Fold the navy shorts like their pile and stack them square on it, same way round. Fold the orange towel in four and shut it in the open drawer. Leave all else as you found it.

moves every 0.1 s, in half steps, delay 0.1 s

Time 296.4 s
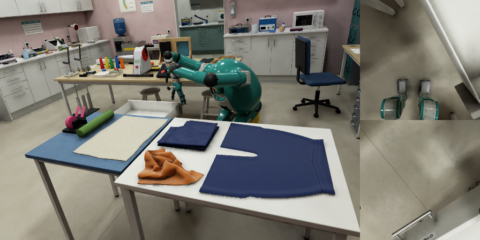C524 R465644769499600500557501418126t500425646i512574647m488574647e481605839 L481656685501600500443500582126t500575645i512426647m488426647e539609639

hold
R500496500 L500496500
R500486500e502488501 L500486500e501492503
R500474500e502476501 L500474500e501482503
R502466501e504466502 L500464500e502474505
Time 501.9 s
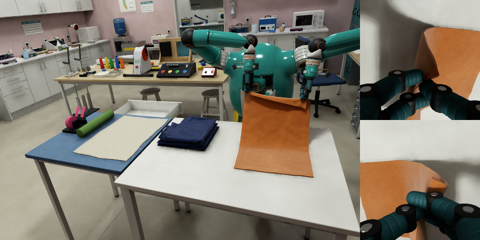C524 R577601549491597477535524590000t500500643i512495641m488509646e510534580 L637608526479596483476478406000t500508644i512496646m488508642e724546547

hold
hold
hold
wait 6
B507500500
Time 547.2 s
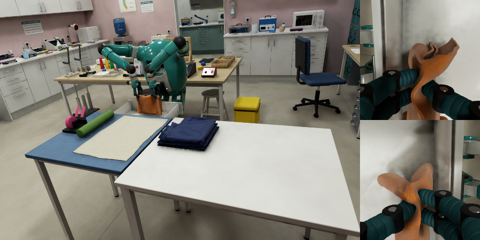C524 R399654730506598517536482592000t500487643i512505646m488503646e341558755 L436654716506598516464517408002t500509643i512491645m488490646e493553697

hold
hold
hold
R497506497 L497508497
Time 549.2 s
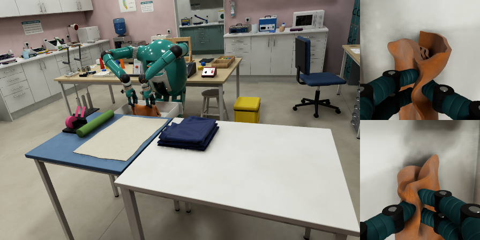C524 R390665708507598519535480591000t500487643i512505646m488503646e346572749 L427666693508598519464521409002t500509643i512491646m488490646e485568695

hold
hold
hold
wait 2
R497500492 L499500493499498502500
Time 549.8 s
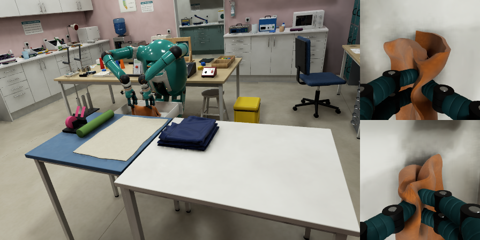C524 R390665707507598519535480591000t500487643i512505646m488503646e346572749 L427666693508598519464521409002t500509643i512491646m488490646e484569695

R494500484 L494500484
R492502479498500499500 L491502476497500501500
R490504474 L488502473497500501500
R489506471497500501500 L488502473497498501500
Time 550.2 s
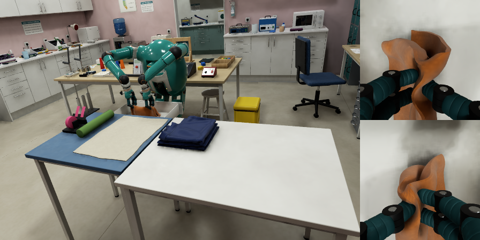C524 R388666704507598518535481591000t500487643i512505646m488503646e347574748 L426667689507598518464519409002t500509643i512491646m488490646e483570695

R489508471495500502500 L489506471495498502500
R489512471492500503500 L490510472492500503500
R490516474492500503500 L490514474491500505500
R491522476492500503500 L491522476491500505500
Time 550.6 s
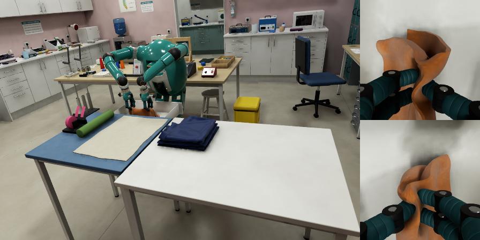C524 R386668697506599514536485592000t500487643i512505646m488503646e349577746 L423668683505599514464515408002t500509643i512491646m488490646e482572695

R492528477489500504500 L491528476490500502500
R492532479489500504500 L492532479490500502500
R491532481489502504500 L491532481489500504500e487512501
R491532481489500504500 L491532481489500506500e488512502
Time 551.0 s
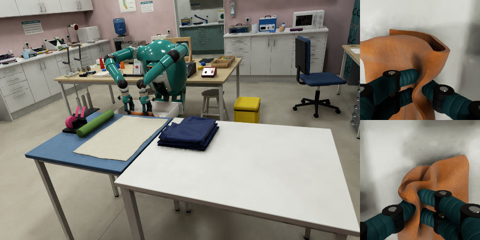C524 R384674692503600507536492593000t500487643i512505646m488503646e351580745 L421675677503600507464508407002t500509643i512491645m488490646e479576695

R493530482489500504500 L494530480489500506500e493512501
R493530482484500506500 L493530482487498505500
R493534486484500506500 L495534487484498506500
R496528485484500506500 L494528484484500506500
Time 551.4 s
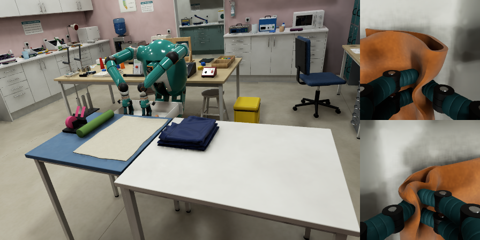C524 R382681688499600498536503593000t500487643i512505646m488503646e352584745 L419682673499600498464498407002t500510643i512491645m488491645e477579695

R495528487487500505500 L495526487487500505500
R495524491489500504500 L496524489489500504500
R497516492492500503500 L498516495492500503500
R499510497495500502500 L499508497495500502500
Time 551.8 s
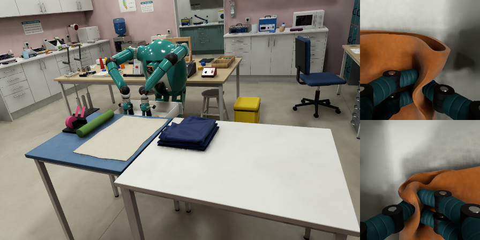C524 R381686685496599489536512592000t500487643i512505646m488503645e353585745 L418687670495599489464488407002t500510643i512491645m488491645e475581696

hold
hold
R502502505 L503502503
R505502513 L506502511
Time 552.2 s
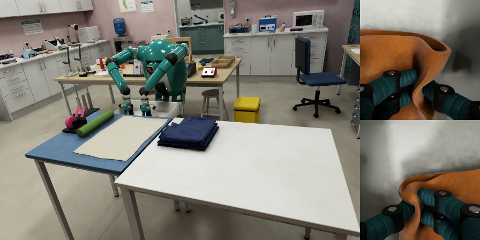C524 R381687685496599487536514592000t500487644i512504646m488503645e353585745 L418688670494599487464486408002t500510643i512491645m488491645e475580696

R507500518 L509502519
R509500524 L511502524
R510500528e498480499 L512502527
R511502531e500480500 L511502529
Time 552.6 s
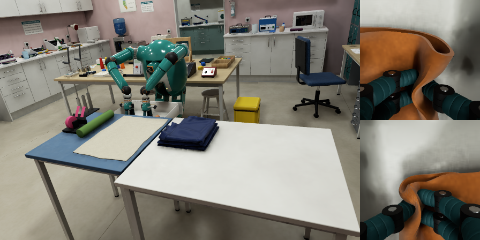C524 R383687689496599487536514592000t500487644i512504646m488503645e352582745 L420688675494599487464486408002t500510643i512491645m488491645e477578696

R512502532e497486501 L512500532
R512500532 L512502532
R512502532 L512504532
R513500530 L511500529
